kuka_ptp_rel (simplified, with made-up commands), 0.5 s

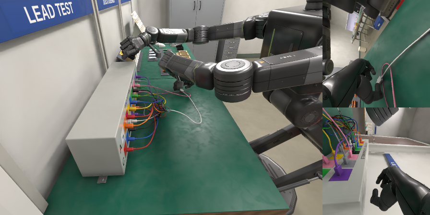R joints 79 37 -65 64 137 -35 -120, 731 -150 184, 83 31 -47, -13 92 38, 6, tips 17 32 106, 18 62 108, 6 43 74, -10 40 66, -21 39 59. L joints 85 2 -91 65 124 -70 -118, 441 -150 16, 14 -43 -89, 95 30 0, 15, tips 17 -26 106, 17 -68 108, 6 -43 74, -10 -40 66, -21 -39 60. Torso joints 222. Base. Camera 572 622 431, -2 -83 -56, -100 4 -2

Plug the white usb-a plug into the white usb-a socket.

R: PTP_REL {A1 -0.11, A2 -0.07, A3 0.03, A4 -0.10, A5 0.02, A6 -0.02, A7 -0.12}
R: GRIP(6.1)
L: PTP_REL {A1 0.05, A2 0.97, A3 -1.80, A4 1.70, A5 0.45, A6 3.54, A7 1.86}
L: GRIP(14.9)
